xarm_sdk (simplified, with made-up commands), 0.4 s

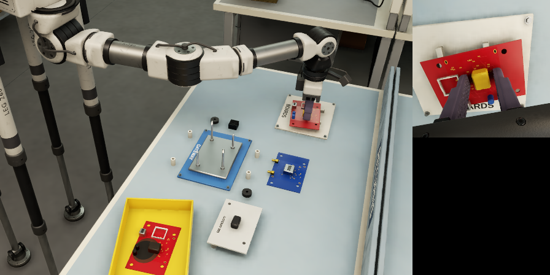R 810 376 33, -1 -1 -100, 40 -92 0, 34. Base. Camera 1214 -689 837, -45 63 -63, 81 59 1
arm.set_servo_cartesian([810.2, 375.6, 32.7, 179.8, 0.6, 23.6])
arm.set_gripper_position(259)
base.move(0.0, 0.0, 0.0)

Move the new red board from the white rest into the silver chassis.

arm.set_servo_cartesian([810.2, 375.6, 32.8, 179.8, 0.6, 23.6])
arm.set_gripper_position(97)
base.move(-0.1, -0.1, 0.0)
